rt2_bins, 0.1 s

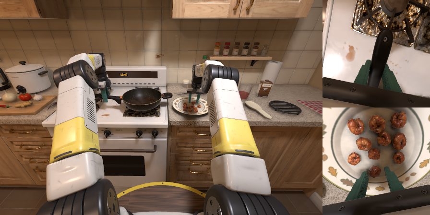R 878 -217 29, 34 -4 -94, 10 99 0, 42. L 799 373 84, 16 5 -99, 99 5 16, 29. Camera -43 2 516, 86 1 -51, 1 -100 0

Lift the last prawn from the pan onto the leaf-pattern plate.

0 126 128 137 128 128 128 157 128 128 128 128 128 128 111
